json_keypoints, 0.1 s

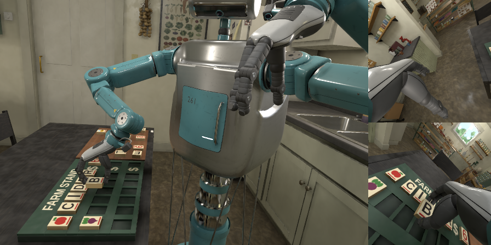R 431 -156 832, 0 0 -100, 80 -59 0, 46, tips 15 14 124, 21 75 125, 4 76 125. L 387 339 1182, 0 0 -100, -100 0 0, 96, tips 15 12 123, 21 -106 124, 4 -106 125. Base. Camera 709 509 1234, -68 -69 -27, -73 68 9
{"right": {"points": [431.1, -156.3, 951.7, 404.4, -136.9, 831.7, 457.5, -176.1, 831.7], "thumb": [15.0, 14.4, 124.2], "index": [21.5, 75.3, 125.2], "middle": [4.4, 75.7, 125.2]}, "left": {"points": [387.4, 338.9, 1302.5, 329.2, 339.0, 1182.5, 445.2, 339.1, 1182.4], "thumb": [15.2, 12.0, 123.1], "index": [21.2, -105.7, 124.2], "middle": [4.1, -106.2, 125.3]}, "base": [0.0, 0.0, 0.000]}

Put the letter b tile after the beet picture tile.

{"right": {"points": [449.0, -105.4, 947.4, 428.3, -90.4, 827.4, 469.2, -121.0, 827.4], "thumb": [15.0, 24.9, 123.2], "index": [21.5, 69.8, 124.2], "middle": [4.6, 72.7, 124.5]}, "left": {"points": [387.3, 339.0, 1302.8, 329.2, 338.9, 1182.9, 445.2, 339.0, 1182.8]}, "base": [-0.1, -0.1, 0.000]}
